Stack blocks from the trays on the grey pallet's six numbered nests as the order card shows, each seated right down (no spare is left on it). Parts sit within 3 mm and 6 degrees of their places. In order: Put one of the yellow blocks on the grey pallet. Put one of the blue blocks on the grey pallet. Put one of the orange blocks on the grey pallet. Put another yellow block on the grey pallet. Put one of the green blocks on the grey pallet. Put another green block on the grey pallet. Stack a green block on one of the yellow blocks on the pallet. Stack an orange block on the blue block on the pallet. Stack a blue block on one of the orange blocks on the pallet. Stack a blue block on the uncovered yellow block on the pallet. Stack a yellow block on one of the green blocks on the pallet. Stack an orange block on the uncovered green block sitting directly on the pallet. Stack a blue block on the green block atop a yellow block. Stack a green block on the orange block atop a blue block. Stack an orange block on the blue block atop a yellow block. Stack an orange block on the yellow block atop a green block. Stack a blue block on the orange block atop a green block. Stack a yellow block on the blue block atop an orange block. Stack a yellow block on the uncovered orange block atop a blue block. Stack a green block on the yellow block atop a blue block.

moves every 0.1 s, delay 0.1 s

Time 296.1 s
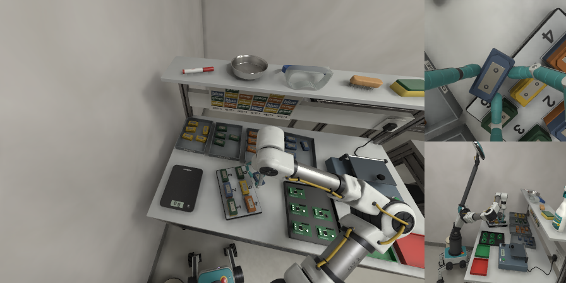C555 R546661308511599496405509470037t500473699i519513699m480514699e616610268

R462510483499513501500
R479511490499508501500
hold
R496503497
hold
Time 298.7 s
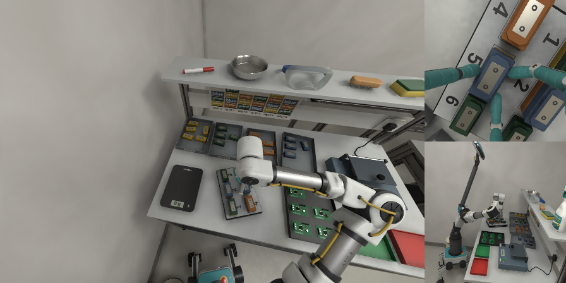C555 R536668304510599494402509482039t500471700i519514698m479514699e611608271

Rt500499500i502501500m498501500
Rt500498500i503501500m497501500
Rt500497500i503501500m497501500
R499498498t500495500i507503500m494502500
Rt500497500i507502501
Rm496501501
hold
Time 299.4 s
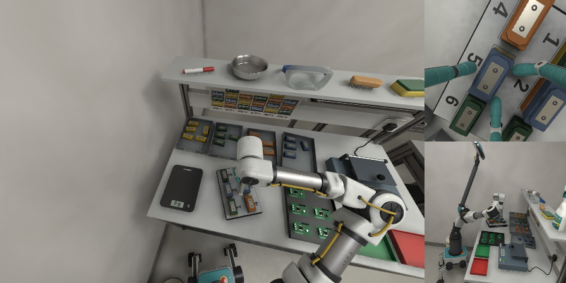C555 R536668304510599494402509482053t500466700i528517699m472517699e611608271

Ri501500500
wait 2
R499491498
R499483499
R495474504500498499500
R490471511500494499500m499500500
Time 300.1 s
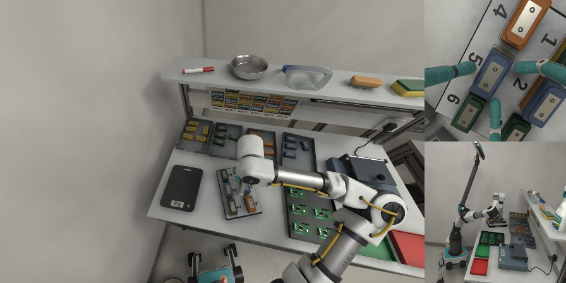C555 R536664304510599494402509482055t500466700i529517699m471517700e610607271

R478476526500487498500
R467484541501481497500e455492528
R456495554502476496500e443491532
R450502562503473496500e436490531
R448507566503472496500e433496531
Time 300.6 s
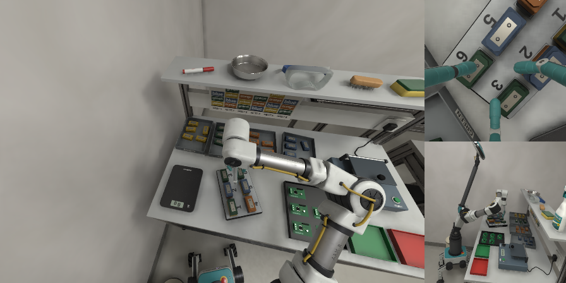C555 R524659320515599497410513459055t500466700i529517699m470517700e593602280

R447509568504471496500e432504531
R447511568505470496500e435512529
R447511568505470497500e434518528
R448511568506470497500e435520523
R448511568506470498500e433522520
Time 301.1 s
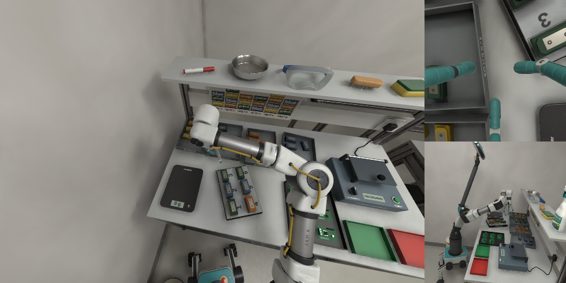C555 R504663348519598508434519428055t500466700i529517699m470517700e566606291

R449511567506470498500
R451511565506471498500
R456513558506474498500
R463515548506478499500e444524504
R474516535505483499500e461521502
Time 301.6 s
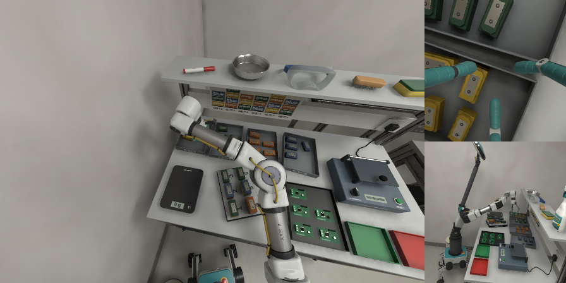C555 R486667372516597520465524410055t500466700i529517699m470517700e540614294

R484513522504488500500
R492509511
hold
hold
hold
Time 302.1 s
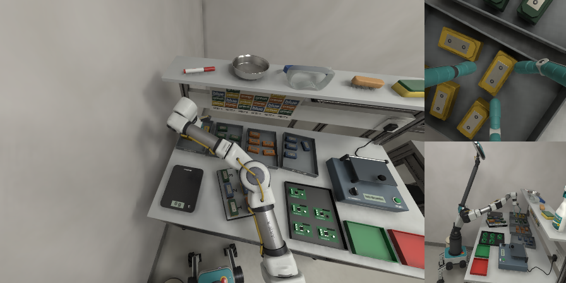C555 R482672379514596524474527407055t500466700i529517699m470517700e535618295

hold
hold
hold
R499508497497502501500
R499517496494503501500
R499523496493503502500
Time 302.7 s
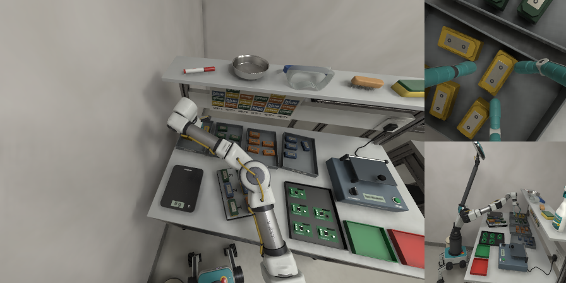C555 R482674379513597522473525407055t500466700i529517699m470517700e534620296

R499521497494502501500
R500514498
hold
hold
hold
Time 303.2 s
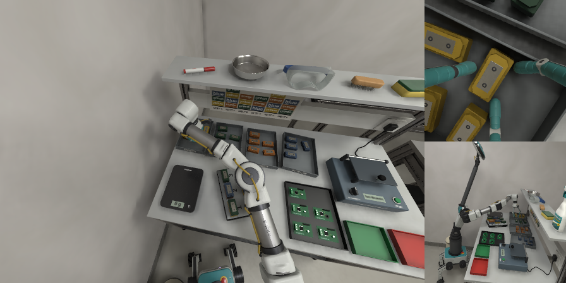C555 R482680379512598516471519406055t500466700i529517699m470517699e532623297

hold
Rt500506500i496497500m505497500
Ri496498500m504498500
Rt500505499i494497499m507497499
Rt500506498i492495498m509495498
R500499498t500506498i492495498
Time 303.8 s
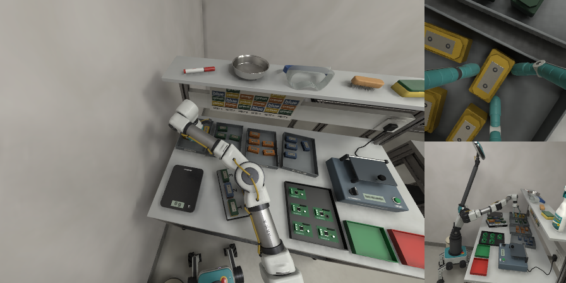C555 R482680379512598516471519406042t500472699i523514699m477514699e532623297

Rt500506499m506496499
R500493498500501500500
R500486497m504496499
R501476494500505500500
R503467489500510500500
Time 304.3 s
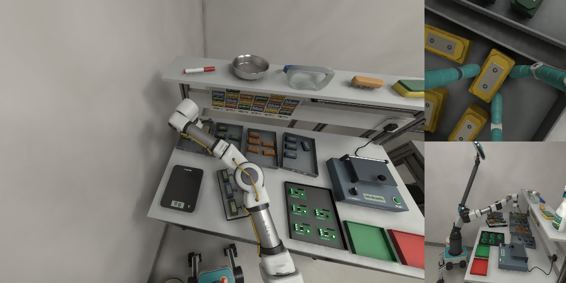C555 R482677378513598516469519407039t500472699i520514698m480514698e531622296

R509464478500517500500e501477492
R518469463499523501500e528465493
R528476447498528501500e554461494
R535482434498533501500e568463491
R540486425498536501500e574467487
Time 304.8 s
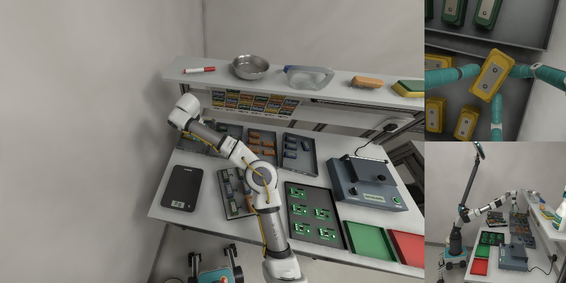C555 R489666365516598511443518420039t500472699i520514698m480514698e545609293

R541488420498537501500e570470484
R542489419497538502500e568474480
R542489420497538502500e565477476
R539491423497537502500e560480474
R535497431498533502500
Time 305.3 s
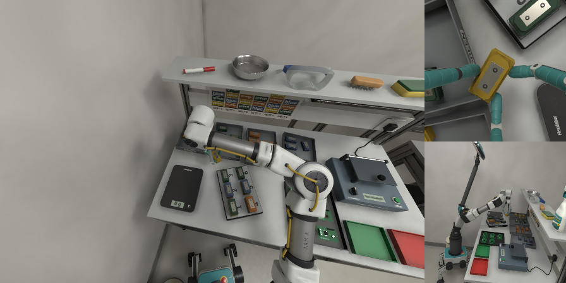C555 R505662334516599502411515458039t500472699i520514698m480514698e572597284

R527504445498527501500e543497484
R518510463498518501500
R509511479498511500500
R503508490
hold
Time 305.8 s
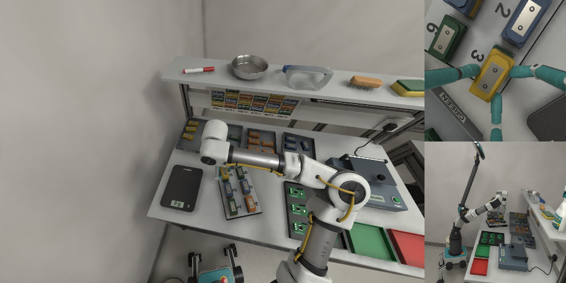C555 R513665319514599496403514482039t500472699i520514698m480514698e584596280

hold
R500500498
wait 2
R499501500501500499500
R499502501501499497500
R499504500
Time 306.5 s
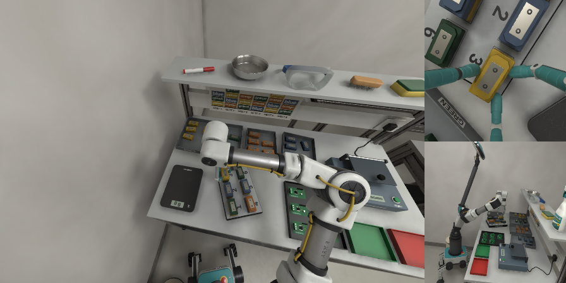C555 R513666319515599496403514482039t500472699i520514698m480514698e584597280

R499505500501499498500
R500505499
R500505499
hold
hold
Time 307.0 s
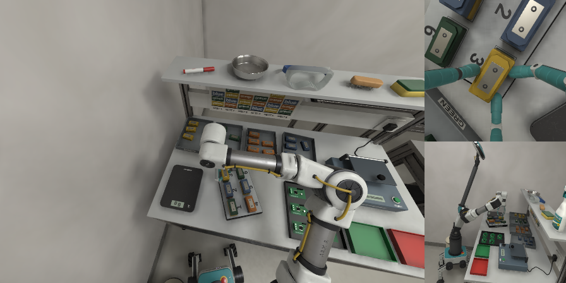C555 R513668319517598497403516481039t500472699i520514698m480514698e583597281

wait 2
Rt500503500i500498500m500498500
R498498499t500498500i505501501m495501501
Rt500495500i509503501m491503501
Rt500494500i509503501m491503501
R499499498
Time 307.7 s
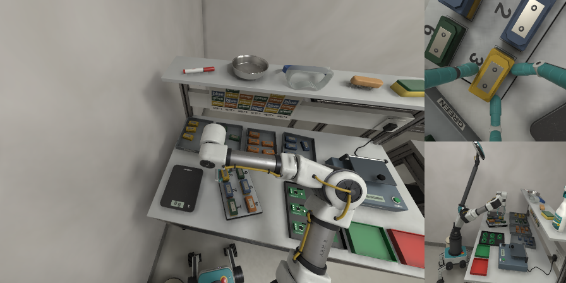C555 R513668319517598497403516481053t500467699i528516699m472516700e583597281

Rt500499500i501501500m499501500
hold
R499497499
R500491499
R500484499
R504475501500496500500
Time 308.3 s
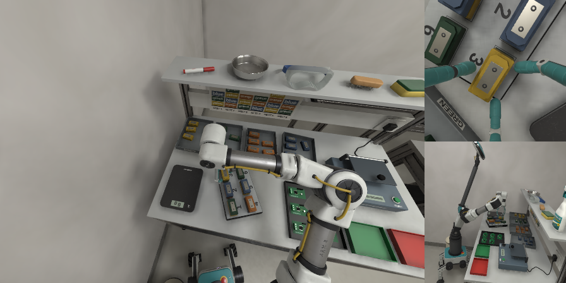C555 R513667319517598497403516481055t500466699i529517699m471517700e583597280

R511470504500492500500e505496495
R526473513499483500500e516503495
R543480521498475500500e528512496
R558492529498468500500e539523498
R567502534497464500500e545529497
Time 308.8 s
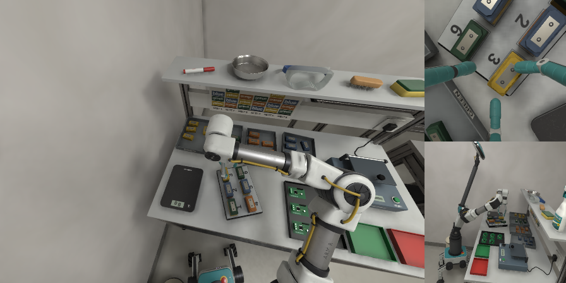C555 R522658324517599499408515463055t500466699i529517699m471517700e591598278

R572509536497462500500
R574512536497460499500
R575514537498460499500e542536494
R575514537498459498500e537532492
R574514537498460498500e533530491
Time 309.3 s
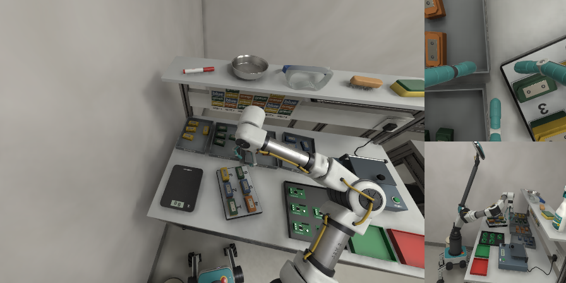C555 R550662339515599503439512422055t500466699i529517699m471517700e608611276

R571515535498460498500e529528491
R563517531499464498500
R553518526499469498500
R537517518500477498500
R523514511500484498500
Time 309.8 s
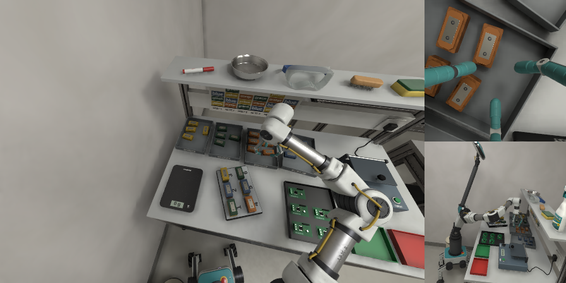C555 R576668352514599508484510402055t500466699i529517699m471517700e617621273

R511509504
R505504501
hold
hold
hold
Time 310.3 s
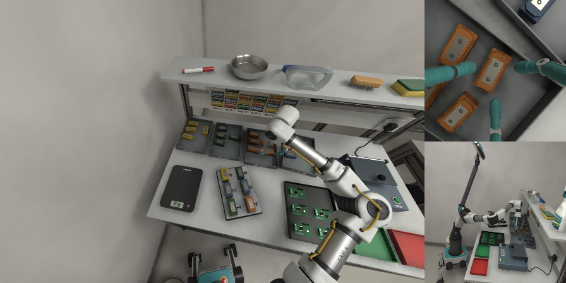C555 R580672355515598510494510401055t500466699i529517699m471517700e618623272

R498508498500499500500
R498516498500498500500
R498522498
R499521498
R499514499
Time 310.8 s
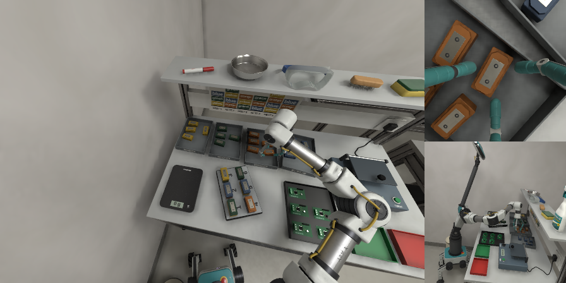C555 R580678354514598510496510401055t500466699i529517699m471517700e620625272

hold
hold
hold
Rt500502500i498499500m502498500
Rt500508500i493496500m504497500
Rt500510500i492495500
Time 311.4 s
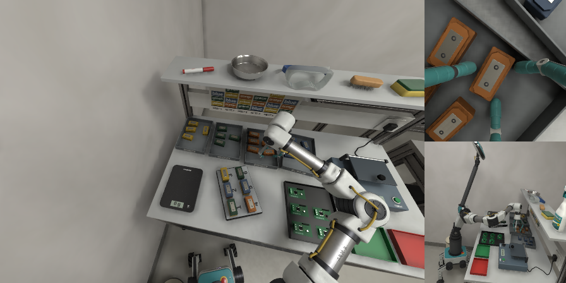C555 R580680355514599510496510401052t500467699i528517699m472516699e620626272

Rt500504500i496498500m504498500
Rt500498500i501500500m504498500
hold
Rm504497500
R499498498t500506499i494496499m503497499
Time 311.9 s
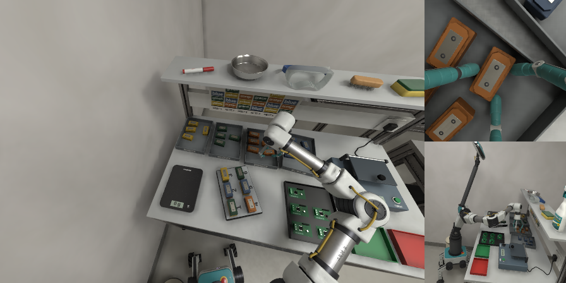C555 R580680354514599510496510401044t500470700i525515700m477514699e620626272

R499496498t500508498i491495498m506496498
R498490498501501500500i492495498e498494499
R497483497500503500500t500507499m506495499
R489474493500511500500t500507499m504495499
R480469487500520500500
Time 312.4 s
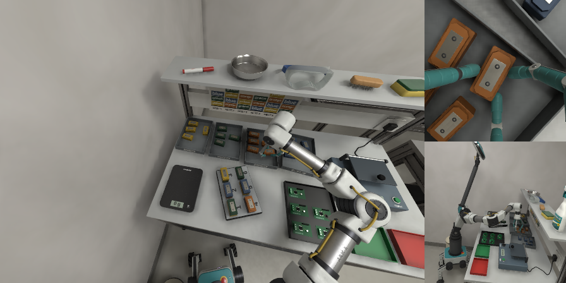C555 R579677354514598510494511401037t500472699i519513698m481514699e619624272

R466469479500530500500e481479508
R455473471499537500500e476469506
R447477466499541500500e472465506
R443481464499544500500m503494498e472469506
R442483462499545501500e473473506
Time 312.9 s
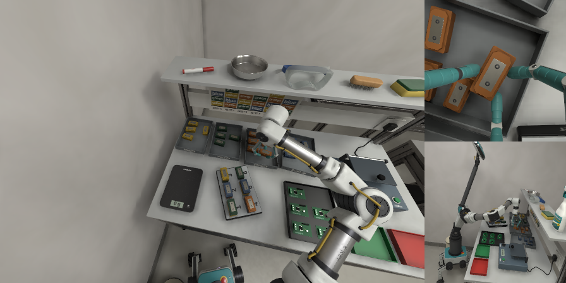C555 R565667345517599502453510412037t500472699i519513698m481514699e610612274

R442484462499545501500e474476505
R442485461499545501500e474477504
R443488462499544501500e475478502
R449494466499540501500i498495500m503494499e479482501
R457500471499534501500e483486501
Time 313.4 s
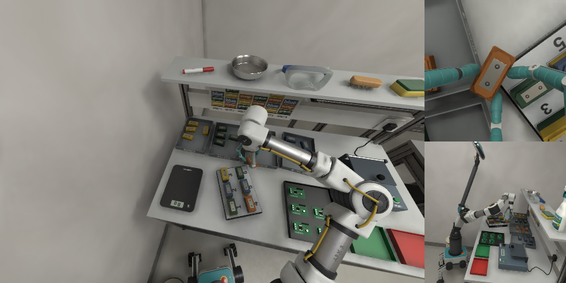C555 R543662330514599492411509455037t500472699i519513698m480513698e600602275

R470506479499525501500
R481510486500516501500
R491509493500509501500
hold
hold
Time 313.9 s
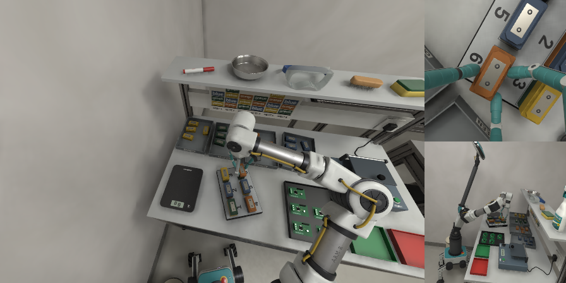C555 R533665323511599488402508482037t500472699i519513699m480513699e598600275

hold
hold
R498501501497500500500
R498503502495501499500
R498505503495501499500
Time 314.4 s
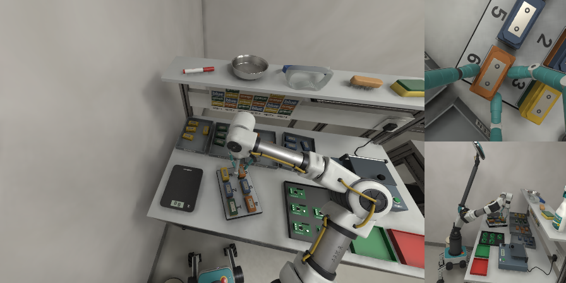C555 R533665323510598486402507483037t500472699i519513699m480513699e597601276

R499506502i499495499m502494499
R499505500
R499505498
hold
hold
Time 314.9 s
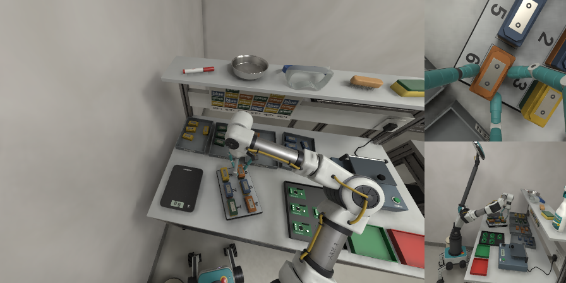C555 R532668323511598483402508483037t500472699i519512699m480513699e596602278

R499500499
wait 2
R499499499t500504499i500498499m501497499
R499498499t500501500i499500500m499500500
Rt500499500i501500500
Rt500498500i502501500m498501500
Rt500498500i503501500m498501500
Rt500498500i503501500m497501500
Rt500495500i508504500m494503500
